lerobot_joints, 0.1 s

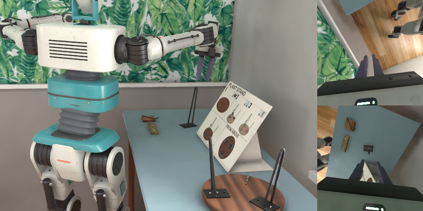R joints 104 45 -106 54 -73 96 -35, 551 -402 266, -9 10 -99, 67 -73 -13, 45. L joints 100 62 -88 104 97 -99 145, 440 319 281, 0 0 -100, -98 -20 0, 18. Torso joints 395. Base. Camera -1262 -767 666, 91 30 -29, 32 -95 3
{"right_j1.pos": 104.1, "right_j2.pos": 45.3, "right_j3.pos": -105.6, "right_j4.pos": 54.2, "right_j5.pos": -72.5, "right_j6.pos": 96.0, "right_j7.pos": -34.7, "right_grip.pos": 35, "left_j1.pos": 100.0, "left_j2.pos": 62.2, "left_j3.pos": -88.0, "left_j4.pos": 104.2, "left_j5.pos": 97.4, "left_j6.pos": -99.3, "left_j7.pos": 144.5, "left_grip.pos": 14, "t1.pos": 395.1, "forward.pos": 0.0, "left.pos": 0.0, "turn_left.pos": 0.0}

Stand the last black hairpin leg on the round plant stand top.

{"right_j1.pos": 103.3, "right_j2.pos": 43.8, "right_j3.pos": -105.3, "right_j4.pos": 53.6, "right_j5.pos": -72.5, "right_j6.pos": 95.5, "right_j7.pos": -35.4, "right_grip.pos": 35, "left_j1.pos": 99.9, "left_j2.pos": 62.2, "left_j3.pos": -88.1, "left_j4.pos": 104.1, "left_j5.pos": 97.3, "left_j6.pos": -99.3, "left_j7.pos": 144.4, "left_grip.pos": 14, "t1.pos": 395.1, "forward.pos": 0.2, "left.pos": 0.0, "turn_left.pos": 0.0}
